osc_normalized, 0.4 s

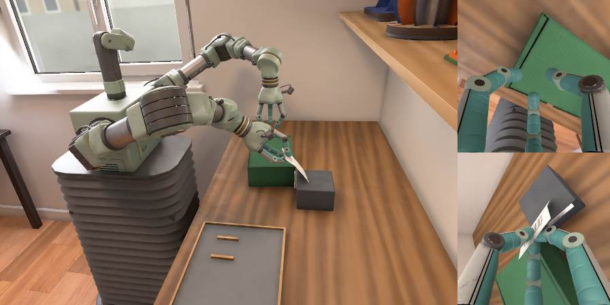R 577 -60 157, 75 16 -64, -63 -14 -76, 0, tips 0 -7 145, 5 4 143, -5 3 143. L 513 219 147, -1 0 -100, 90 -43 -1, 36, tips 0 26 147, 23 -13 147, -22 -13 147. Base. Camera 596 -934 622, -19 87 -46, 98 18 -7

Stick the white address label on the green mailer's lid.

[-0.232, 0.076, 0.239, 0.007, 0.005, 0.456, 0.65, 0.000, 0.014, -0.013, -0.019, -0.012, -0.025, 0.019, -0.011, -0.019, -0.002, -0.003, 0.002, 0.000, 0.000, 0.000, 0.49, 0.000, 0.000, 0.000, 0.000, 0.000, 0.000, 0.000, 0.000, 0.000, 0.000, 0.000, 0.000]
